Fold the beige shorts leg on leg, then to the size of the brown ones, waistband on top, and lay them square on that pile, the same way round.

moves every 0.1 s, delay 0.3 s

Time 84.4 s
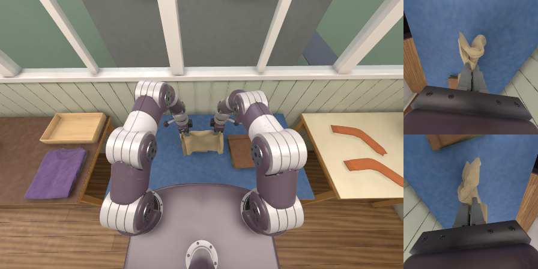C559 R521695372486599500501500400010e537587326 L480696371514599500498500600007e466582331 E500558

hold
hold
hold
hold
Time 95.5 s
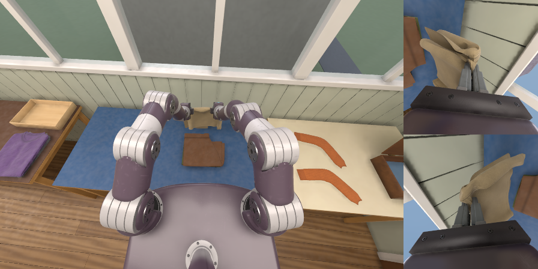C559 R522690417487567574500574433009e537601327 L481691417513566574500425566007e467595334 E500558

R502507507503500501500 L501506508
R502507506 L501507507502501499500
R501508505503499500500 L502507506503501499500
R501508504503499500500 L502508504503500500500
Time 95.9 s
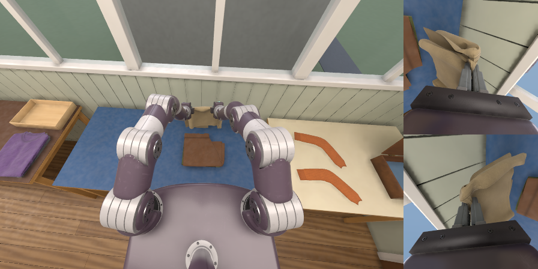C559 R523693420487565575500575434009e538606329 L482694420513565575500424565007e468600335 E500558

R501510501503500500500 L501509502503500500500
R501509499 L501509499
R501509495 L501510496
R501509491 L500510491501500500500
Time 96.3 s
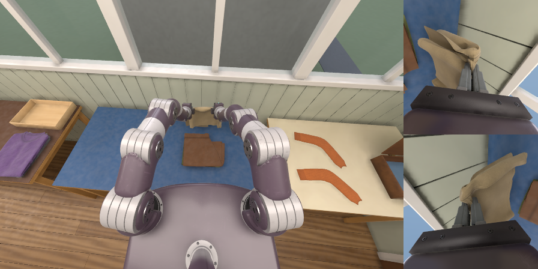C559 R523697423486563577500577437010e538612330 L483697423514563577500423563007e468606336 E500558

R500510487 L500510487
R499510485 L500509485
R500510483 L499509484
R500510483 L499510483
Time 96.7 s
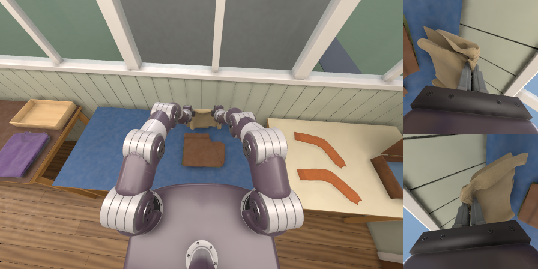C559 R524702422486561578500579438010e538616330 L483703422514561578500421562007e468611336 E500558

R500510483 L500509483
R500509483 L500509482
R500508482 L499509482
R500508481 L499509481
